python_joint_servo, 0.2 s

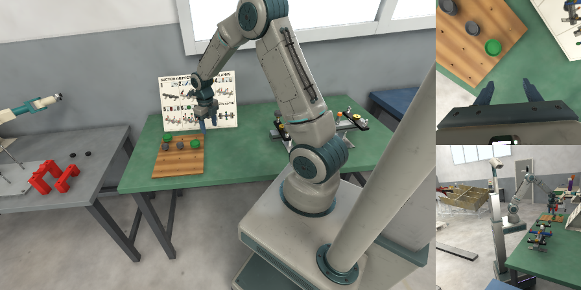R joints 10 28 3 107 -3 45 -8, 542 -64 936, -1 0 -100, 4 -100 0, 63. Torso joints 512. Base. Camera -33 451 1451, 56 -54 -63, -74 -66 -9
arm.servo_j([0.175, 0.491, 0.056, 1.864, -0.044, 0.792, -0.135])
arm.gripper.move(0.063)
torso.move(0.512)
base.move(0.000, 0.000, 0.000)

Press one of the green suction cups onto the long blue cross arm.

arm.servo_j([0.113, 0.612, 0.057, 1.719, -0.050, 0.810, -0.073])
